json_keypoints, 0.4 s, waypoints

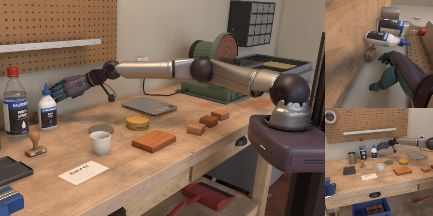R 801 -392 84, 58 -58 -57, 71 70 0, 85, tips 15 -3 124, 21 97 126, 4 96 126, -12 97 121, -28 96 107. Camera 565 968 490, -11 -95 -30, -99 10 5
{"arm": {"points": [732.1, -321.5, 152.8, 764.0, -428.4, 84.3, 838.4, -354.7, 83.9], "thumb": [14.9, -3.3, 124.4], "index": [21.3, 96.6, 125.7], "middle": [3.8, 96.4, 125.5], "ring": [-12.4, 96.8, 121.3], "little": [-27.6, 95.9, 106.6]}}

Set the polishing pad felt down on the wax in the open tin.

{"arm": {"points": [753.0, -330.1, 132.4, 792.7, -432.1, 56.4, 870.4, -347.3, 71.8], "thumb": [14.9, -12.2, 123.4], "index": [21.3, 105.3, 124.5], "middle": [3.8, 106.3, 125.5], "ring": [-12.4, 106.7, 121.3], "little": [-27.6, 103.7, 102.5]}}
